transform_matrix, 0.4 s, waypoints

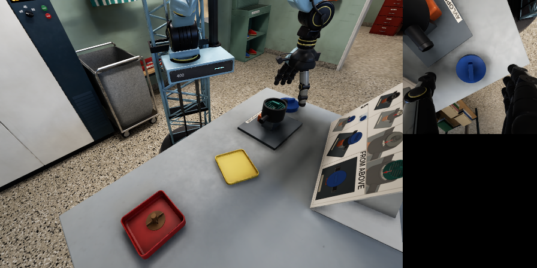R 470 365 88, 0 -1 -100, -98 21 0, 152, tips 0 -90 177, 30 92 178, 0 89 178, -30 91 178. Camera 1043 -196 505, -72 18 -67, 30 95 -6
matrix: -0.212 -0.977 0.002 0.470 -0.977 0.212 -0.006 0.365 0.005 -0.003 -1.000 0.088; gripper: 0.152; thumb: 0.000 -0.090 0.177; index: 0.030 0.092 0.178; middle: 0.000 0.089 0.178; ring: -0.030 0.091 0.178

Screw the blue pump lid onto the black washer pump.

matrix: -0.212 -0.977 0.002 0.467 -0.977 0.212 -0.006 0.367 0.005 -0.003 -1.000 0.073; gripper: 0.148; thumb: 0.000 -0.086 0.176; index: 0.030 0.084 0.178; middle: 0.000 0.083 0.178; ring: -0.030 0.084 0.178
